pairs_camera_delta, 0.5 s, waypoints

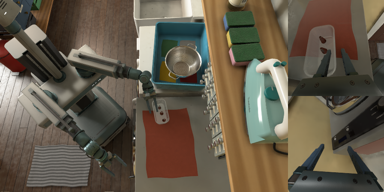R -148 434 1176, 54 67 51, 77 -64 2, 80. L 62 96 1300, 23 88 42, -97 22 7, 34. Camera 1273, -6 -39 -92

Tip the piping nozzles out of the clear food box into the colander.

R: position x=+0 y=+0 z=+0 | L: position x=+0 y=+1 z=+0 rotation rx=+0.1 ry=+0.0 rz=+0.0 grip=-10
